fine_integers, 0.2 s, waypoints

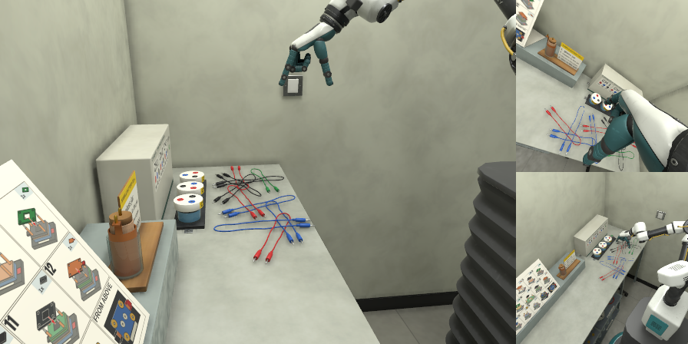R 473 -335 424, 0 0 -100, 100 0 0, 72, tips 15 -12 123, 15 105 124, 6 43 74, -10 40 66, -21 39 60. Base. Camera 588 606 512, 0 -95 -33, -100 0 0
47285,-33522,42377,22199,22215,10,7176,1510,-1230,12298,1549,10549,12380,593,4343,7403,-1006,4018,6641,-2142,3907,5999,0,0,0

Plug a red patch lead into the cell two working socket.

47208,-33694,42367,22209,22218,24,7161,1492,-1200,12307,1568,10563,12422,593,4342,7392,-1011,4037,6631,-2108,3826,6045,1425,4110,-225
